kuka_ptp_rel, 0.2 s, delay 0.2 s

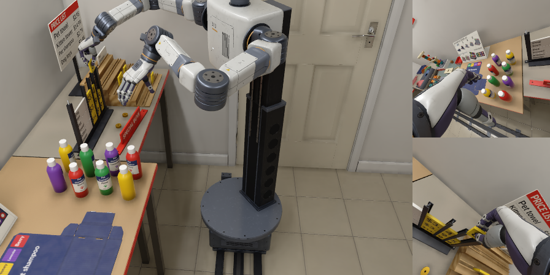R joints 82 79 -86 107 49 -76 67, 531 -492 1075, -5 -12 -99, 81 -58 3, 2, tips 15 38 124, 24 56 125, 7 55 125, -10 39 63, -21 38 55. L joints 89 24 -81 116 56 -98 87, 503 13 1148, 0 0 -100, -100 0 0, 96, tips 15 12 123, 21 -106 124, 4 -106 125, -13 -107 122, -28 -104 102. Torso joints 796. Base. Camera 884 1161 1855, -40 -69 -61, -86 52 -2

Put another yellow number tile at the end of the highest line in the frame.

R: PTP_REL {A1 -2.34, A2 -0.03, A3 -1.01, A4 -0.26, A5 -2.07, A6 2.72, A7 2.12}
R: GRIP(0.4)
L: PTP_REL {A1 0.06, A2 -0.11, A3 0.01, A4 0.13, A5 0.02, A6 -0.17, A7 0.17}
